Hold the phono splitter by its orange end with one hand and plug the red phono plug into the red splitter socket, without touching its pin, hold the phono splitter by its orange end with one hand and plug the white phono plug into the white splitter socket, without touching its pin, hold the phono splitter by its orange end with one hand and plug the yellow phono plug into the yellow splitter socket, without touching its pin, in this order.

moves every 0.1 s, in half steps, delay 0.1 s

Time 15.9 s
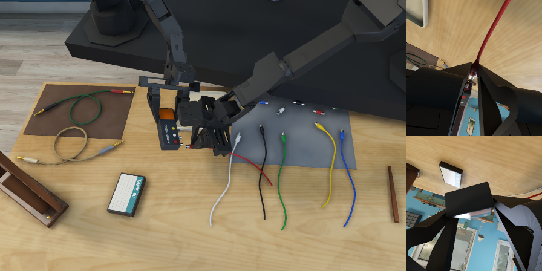C557 R467676376487563424580552529043 L476685365436576492530515406010

L487474501
hold
L488474503
L486464504
L483454507
L482452508
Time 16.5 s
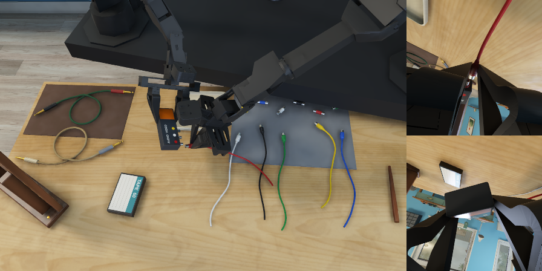C557 R467676376487563424580552529043 L476684365436576491530514406010

L482454508
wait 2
L487460501
hold
L487458499
R513480499497496497500 L482444494496502515500
R519482503497494499500 L480432489491504519500
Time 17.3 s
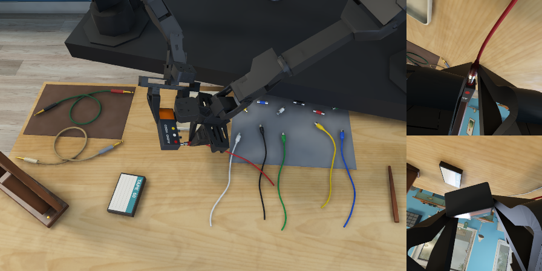C557 R467676376487563424580552529043 L475683366437577492530514406010

R528486510499490498500 L475434487490504522500
R542490517501484502500 L471432484491504519500
R565498529502474504500 L466416482492502521500
R582502539503466507500 L460396478489502526500
R587504541503464507500 L457380477487502531500
